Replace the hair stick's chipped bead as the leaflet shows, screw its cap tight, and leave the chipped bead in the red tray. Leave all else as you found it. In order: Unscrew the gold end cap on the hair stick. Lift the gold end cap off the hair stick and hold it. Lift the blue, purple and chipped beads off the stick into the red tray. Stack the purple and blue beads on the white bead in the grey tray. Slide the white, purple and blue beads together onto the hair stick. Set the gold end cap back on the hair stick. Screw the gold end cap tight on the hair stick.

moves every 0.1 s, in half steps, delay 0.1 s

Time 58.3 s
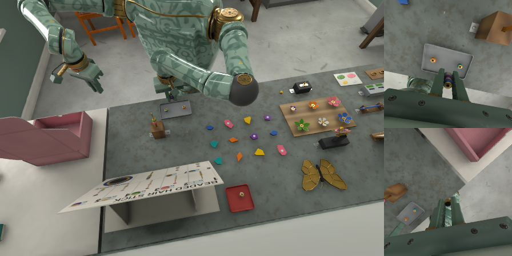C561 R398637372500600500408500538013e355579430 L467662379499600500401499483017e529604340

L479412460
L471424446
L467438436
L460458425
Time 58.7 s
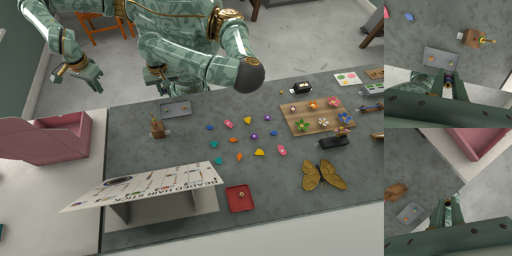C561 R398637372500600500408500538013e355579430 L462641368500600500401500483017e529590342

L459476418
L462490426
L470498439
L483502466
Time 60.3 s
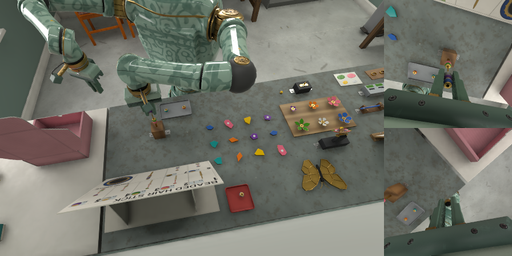C561 R398637372500600500408500538013e355579430 L452644348500600500401500483017e524592342

L502512501
L502526501
L500532500
L500532500
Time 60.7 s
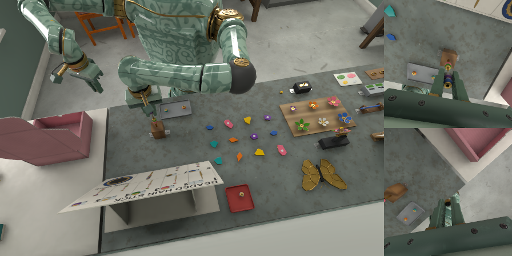C561 R398637372500600500408500538013e355579430 L452648348500600500401500483017e524595341

L499530502
L501526503
L502514501
L502504501
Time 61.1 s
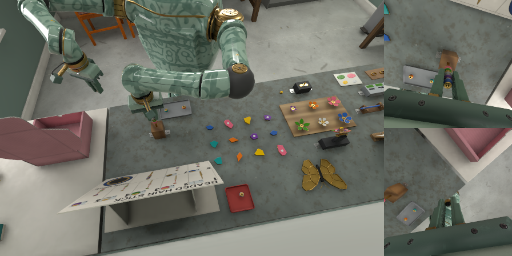C561 R398637372500600500408500538013e355579430 L452654348500600499401500483017e524598341

hold
hold
L500502500500500500513
hold
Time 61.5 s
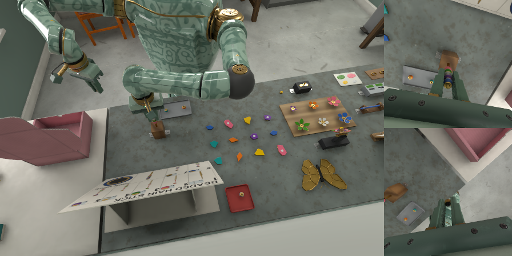C561 R398637372500600500408500538013e355579430 L452654348500600499401500483019e524598341

hold
hold
L501486503
L501464503
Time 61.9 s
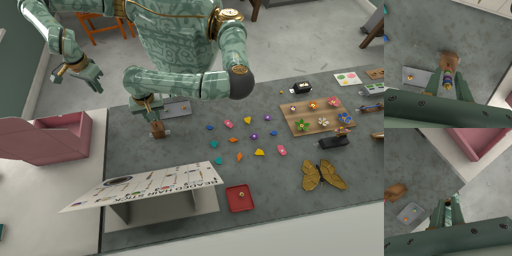C561 R398637372500600500408500538013e355579430 L452654348500600500401500483030e524598341

L501446503
L499438502
R515500495500496500500 L518444505
R543500482500488500500 L550458509
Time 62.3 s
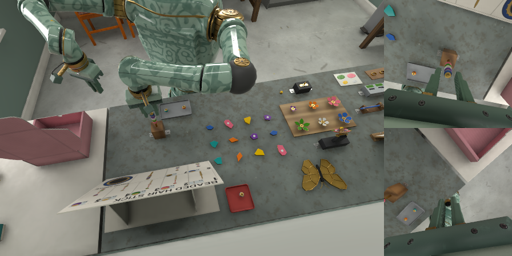C561 R398637372500600500408500538013e355579430 L452644348500600499401500483030e524592342

R570498469500482500500 L579474513
R583498461500480500500 L591488513
R588500461498482499500 L594496517
R588500461498482499500 L594498517
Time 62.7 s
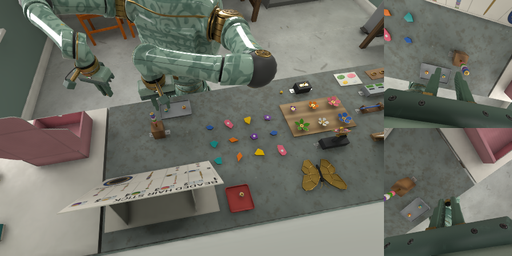C561 R414637365499600501403499525013e367578416 L469638351499600499401499483030e544589344

R588500461498480499500 L594498517
R588500461498480499500 L596498517
R586500460498480499500 L596498517
R586500460498480499500 L594498517
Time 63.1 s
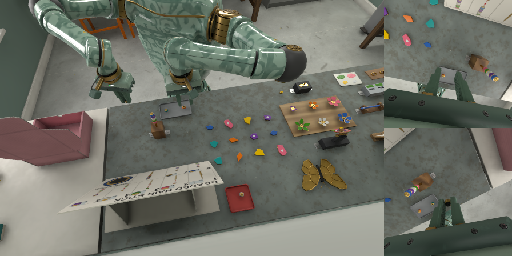C561 R433638356500600500401499511013e384578405 L490638355499600499401499483030e564592352

R580500464498482499500 L588498516
R569500471498482499500 L576498514
R546498479500486500500 L550500510
R519498490500492500500 L521500506
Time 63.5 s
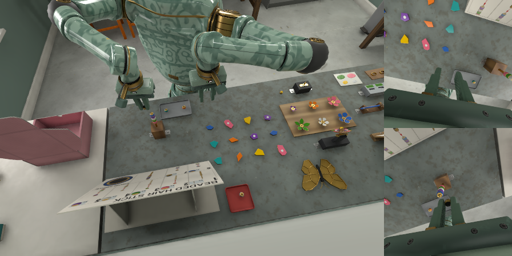C561 R450638349499600500400499497013e399580399 L507637358499600499401499483030e579596362

hold
hold
hold
R501512503
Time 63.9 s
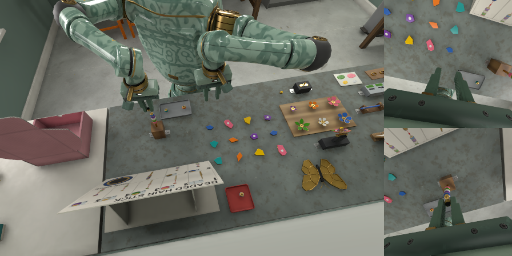C561 R450638348500600500400500495013e399580398 L508637358500600499401500483030e580596363

R501524503
R500522500 L500500500
R500514500
R501512503
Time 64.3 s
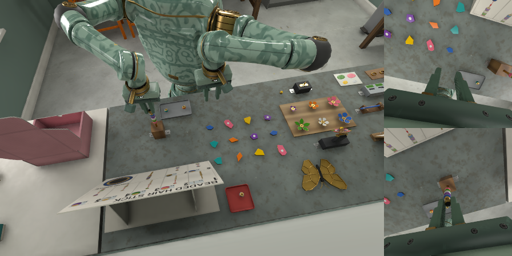C561 R451642348499600500400499495013e399582398 L509638358500600499401500483030e580596363

R499510502
hold
hold
hold
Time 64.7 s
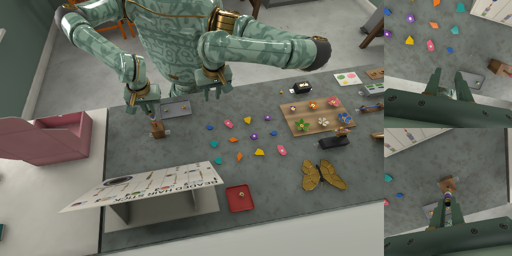C561 R451643348500600500400500495013e399583397 L509638358500600499401500483030e580596363

R500502500500550500500
R500502500501598498500
R499502502501614498500
R499502502500616500500
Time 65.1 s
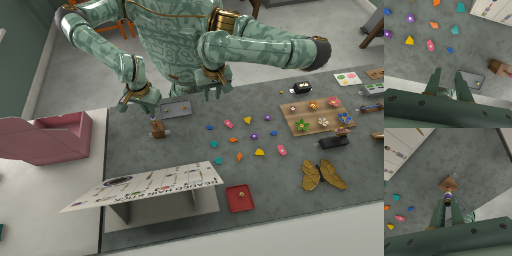C561 R451643348500600500413500550013e398584397 L509638358500600499401500483030e580596363

R501502503500618500500
R501502503500618500500e498514495
R500502500502616501500
R500502500503618499500
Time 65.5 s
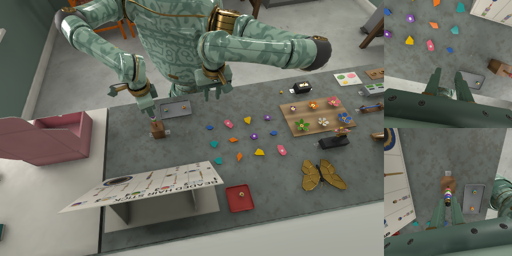C561 R451643348500600499473501596013e398585397 L509637358500600499401500483030e580596363

R499502502500618500500
R499502502500616500500
R499502502502616501500
R499500502502616501500
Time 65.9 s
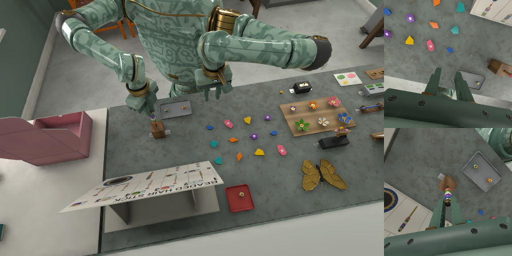C561 R451643348500600499557500582013e397587397 L509638358500600499401500483030e580595363

R502500501502616501500e497518497
R501500503500616500500
R500500500500616500500
R500500500502616501500
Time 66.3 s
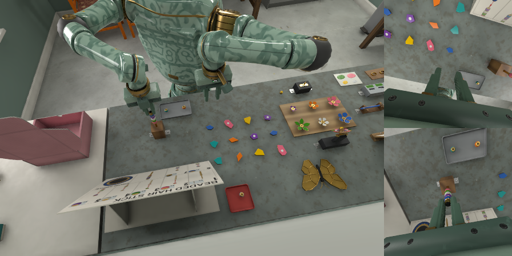C561 R451643348500600499600500497013e396590396 L509638358500600499401500483030e580596363

R500500500502616501500
R499500502500616500500
R499500502500616500500
R499500502502616501500e500524496
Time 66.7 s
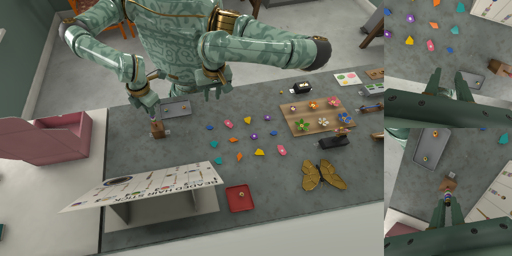C561 R451643348500600499561499421013e396593395 L509638358500600499401500483030e580596363

R500500500502616501500
R500500500500616500500
R501500503500616500500
R499500502501616498500
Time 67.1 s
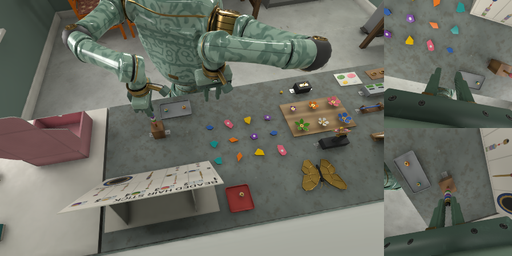C561 R451643348500600499478499403013e396598394 L509638358500600499401500483030e580596363

R500500500503614499500
R500500500502598501510
R501500503500518500508
R501500503500430500500
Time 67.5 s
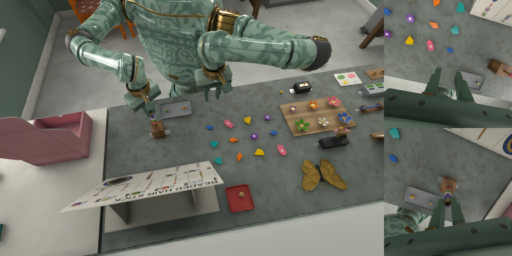C561 R451644348500600500425500433023e396601394 L509638358500600499401500483030e580596363

R499500502500390500500
R500498500498384499500
R500498500498382499500
R499498502498382499500e499486502
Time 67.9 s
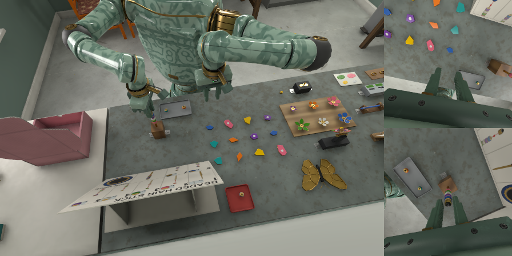C561 R451644348500600500507500400021e396596395 L509638358500600499401500483030e580596363

R499500502500384500500
R500500500500382500500
R502498501498382499500
R501498503498384499500
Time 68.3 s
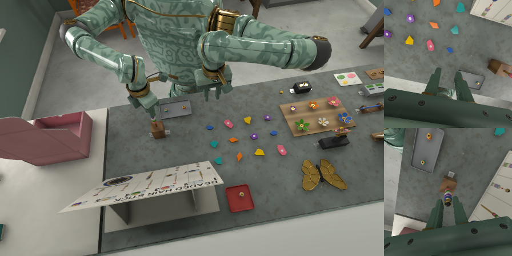C561 R451644348500600500582500443021e396592395 L509638358500600499401500483030e580596363

R499498502498384499500
R500498500498382499500
R500500500498382499500
R499500502500384500500
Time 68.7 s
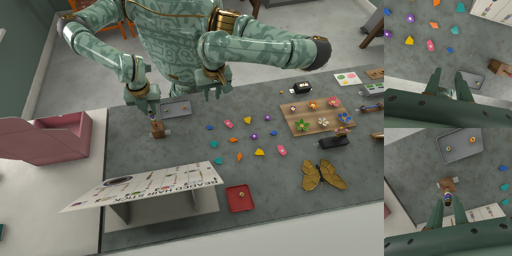C561 R451644348500600500596500528021e397589396 L509638358500600499401500483030e580596363

R499498502500382500500e501492503
R500498500498382499500
R500500500498382499500
R499500502498384499500
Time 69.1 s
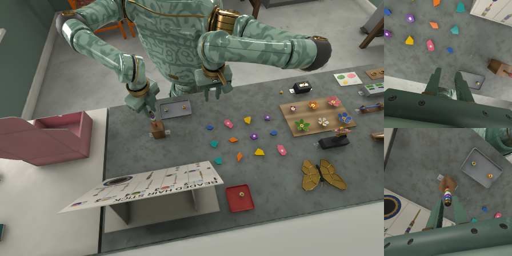C561 R451644348500600500538500592021e397587397 L509638358500600499401500483030e580596363

R501498503500384500500
R500498500500382500500
R500498500498382499500
R499500502498384499500
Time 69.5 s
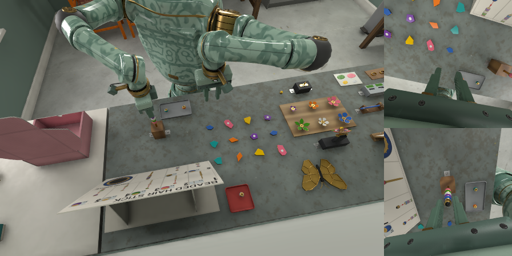C561 R451644348500600500452501588021e398584397 L509638358500600499401500483030e580596363

R499500502500384500500
R502498501500382500500
R502498501498382499500
R499500502498400499486
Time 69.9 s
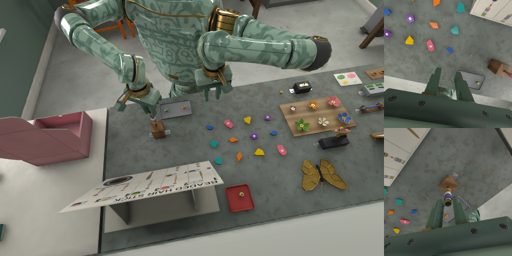C561 R451644348500600500404500529021e398583397 L509638358500600499401500483030e580596363

R499500502500482500500
R500498500502570501500e499510497
R500498500502610501500
R500498500500618500500
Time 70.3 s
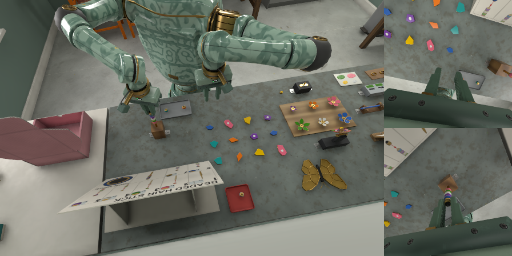C561 R451644348500600500411500545013e398584397 L509638358500600499401500483030e580596363

R499498502500618500500
R499498502500616500500
R499500502502618501500
R500500500502618501500
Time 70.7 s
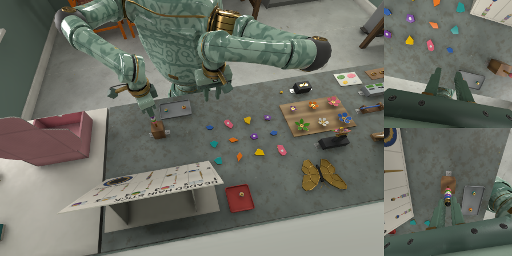C561 R451644348500600499468501595013e397585397 L509638358500600499401500483030e580596363

R501498503502618501500
R501498503500618500500e495516496
R499498502500616500500
R499500502502616501500
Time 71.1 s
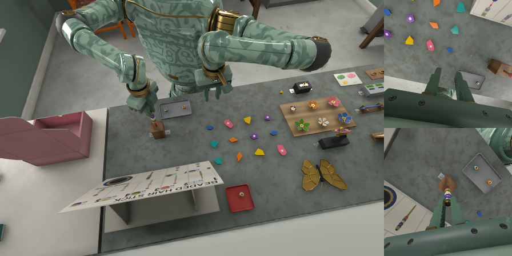C561 R451644348500600499563500578013e397588396 L509638358500600499401500483030e580596363

R500500500502618501500
R499500502500618500500
R499498502500618500500
R499498502502618501500
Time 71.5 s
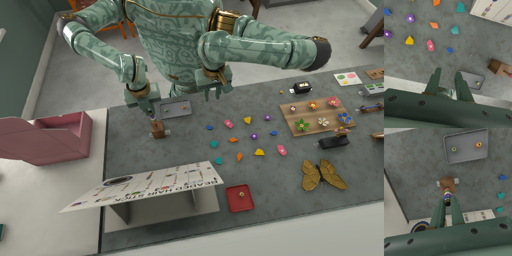C561 R451644348500600499600500500013e396590396 L509638358500600499401500483030e580596363

R502498501502618501500
R502498501500616500500e500520496
R499498502500616500500
R499500502500618500500
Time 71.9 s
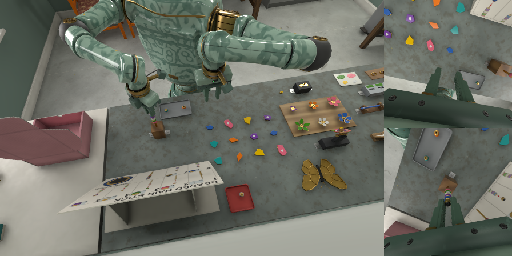C561 R451644348500600499563499422013e396593395 L509638358500600499401500483030e580596363

R502500501502618501500
R502500501502618501500
R499498502500616500500
R499498502500616500500
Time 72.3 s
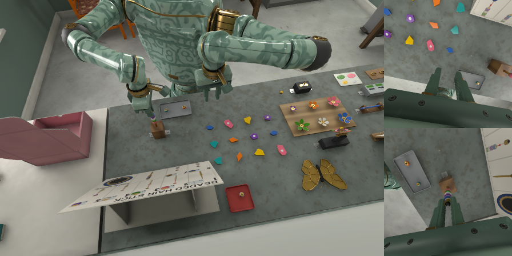C561 R451644348500600499479499402013e396597395 L509638358500600499401500483030e580596363

R499498502501618498500e500528496
R502500501501610498500
R500500500500568500500
hold
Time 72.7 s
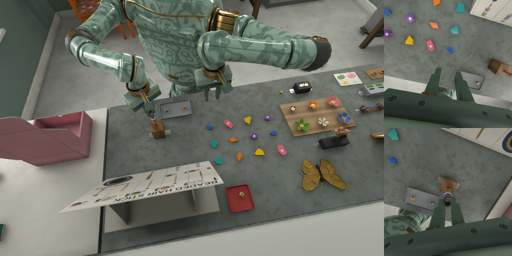C561 R451644348500600499419500442013e396601394 L509638358500600499401500483030e580596363

hold
R500498500500500500500
hold
R499498502500496500510
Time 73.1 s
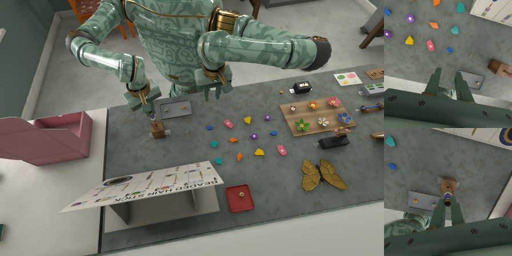C561 R451644348500600500418500443013e396601394 L509638358500600499401500483030e580596363

R501498503500460500508
R501500503500414500500
R500500500500390500500
R500498500498384499500
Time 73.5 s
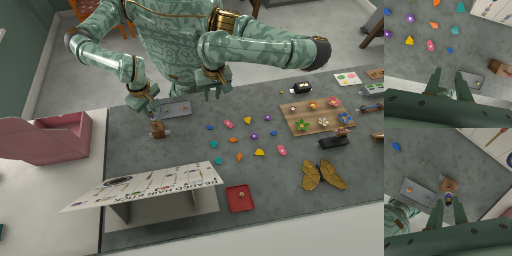C561 R451644348500600500449500414021e396599394 L509638358500600499401500483030e580596363

R499498502498382499500
R499500502498382499500
R502500501500382500500
R502498501500384500500
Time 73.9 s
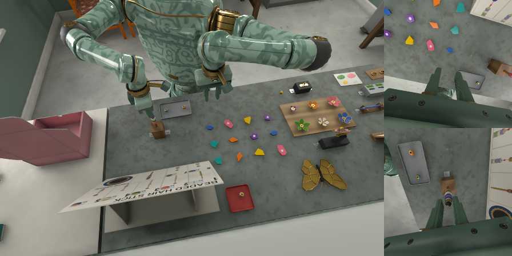C561 R451644348500600500546500411021e396594395 L509638358500600499401500483030e580596363

R499498502498384499500
R499498502498382499500e499492502
R499500502498382499500
R500500500498382499500
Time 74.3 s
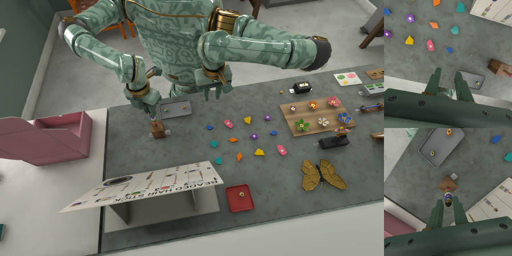C561 R451644348500600500598500480021e396591396 L509638358500600499401500483030e580596363

R500498500500382500500
R502498501500384500500
R501500503498384499500
R499498502498382499500
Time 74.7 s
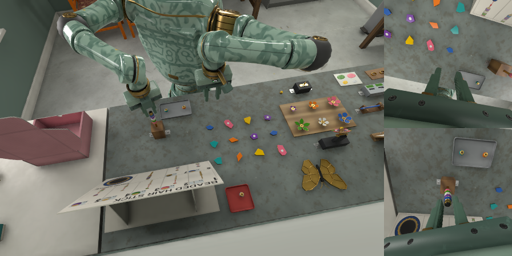C561 R451644348500600500577500563021e397588396 L509638358500600499401500483030e580596363

R497498501498382499500
R500498500500384500500
R500500500500384500500
R502500501498382499500
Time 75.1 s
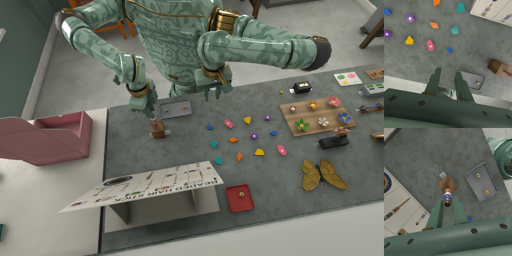C561 R451644348500600500500500600021e398585397 L509638358500600499401500483030e580596363

R499498502498382499500
R499498502500384500500
R500498500500384500500
R502500501500382500500
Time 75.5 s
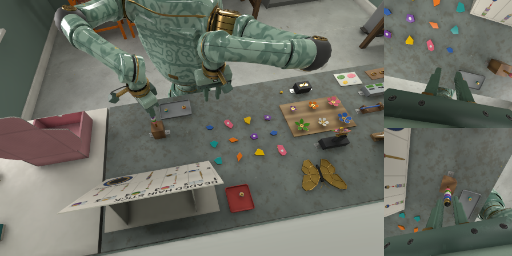C561 R451644348500600500429500571021e398584397 L509638358500600499401500483030e580596363

R499500502498382499500
R499498502498388499486
R499498502500464500500e501506496
R500500500502558501500
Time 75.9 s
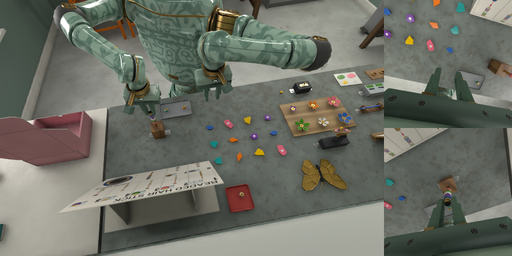C561 R451644348500600499400500499012e398582398 L509638358500600499401500483030e580596363

R500500500502606501500
R500500500500616500500
R499500502500618500500
R499500502500618500500
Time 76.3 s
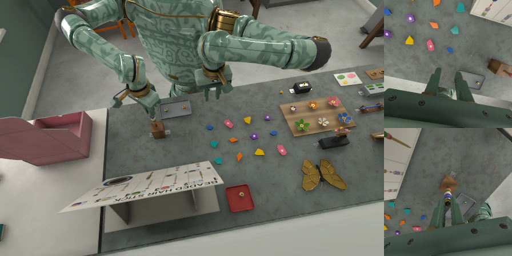C561 R451644348500600500427500568012e398584397 L509637358500600499401500483030e580596363

R499500502502618501500
R499498502502618501500
R500498500500616500500
R499498502500616500500e495516496
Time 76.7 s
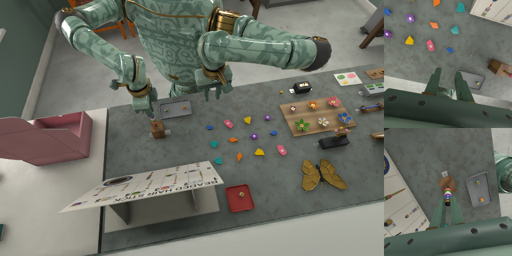C561 R451644348500600500519500598012e397585397 L509638358500600499401500483030e580596363

R499498502500618500500
R501500503502618501500
R502500501502616501500
R502500501500616500500
